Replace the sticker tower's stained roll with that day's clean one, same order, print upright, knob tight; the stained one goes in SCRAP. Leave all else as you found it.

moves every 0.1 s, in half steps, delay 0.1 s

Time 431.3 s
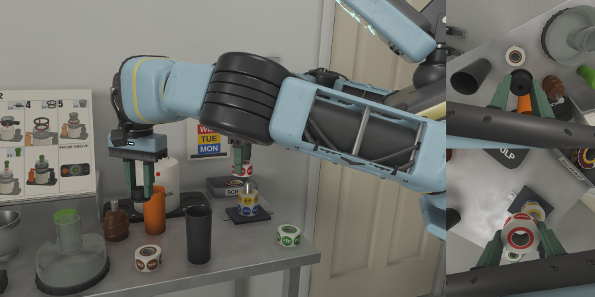C515 R515573460499600500540500592054e578519507 L457572410500600500406500535031e506514350

R511514512
hold
R500500500
hold
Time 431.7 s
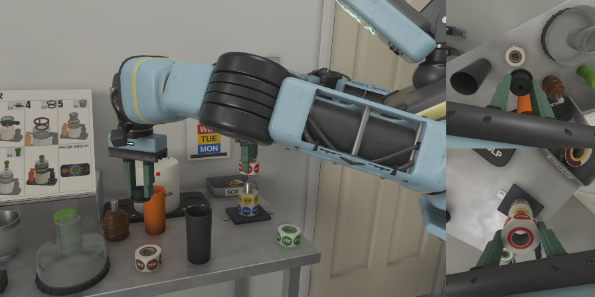C515 R519574464500600500540500592054e581520511 L457572409500600500406500535031e506514350

R500504500
R500518500
R500532500
R498536501
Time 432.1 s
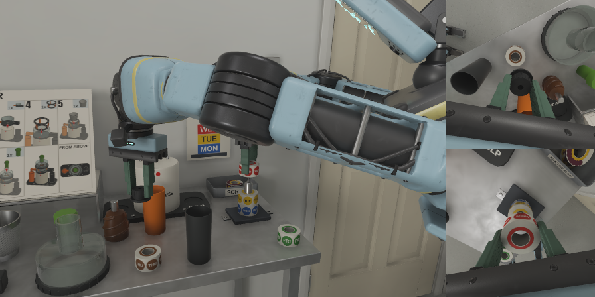C515 R519576464500600500540500592054e581521511 L457572410500600500406500535031e506514350

R498534501e498512501
R500536500e499512503
R502538499e499518503
R501536502e499516503
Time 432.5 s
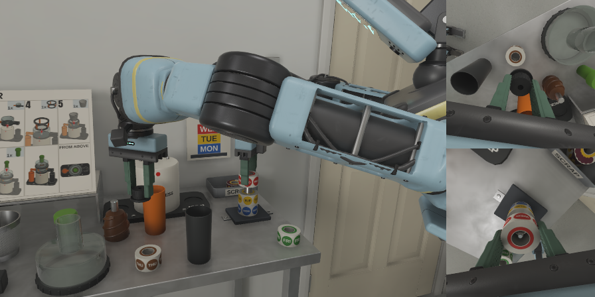C515 R519585464500600500540500592054e581524512 L457572409499600500406499535031e506514350

R498526501
R498512501
hold
hold
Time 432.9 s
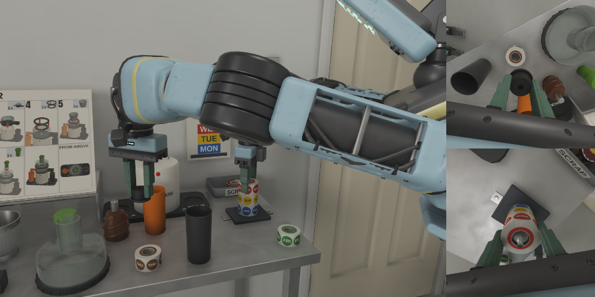C515 R519589464500600500540500592054e580527512 L457572409500600500406500535031e506514350

R500502500500500500522 L514500513
R501498502 L529498528
R501480502 L549496546
R501456502 L564496558
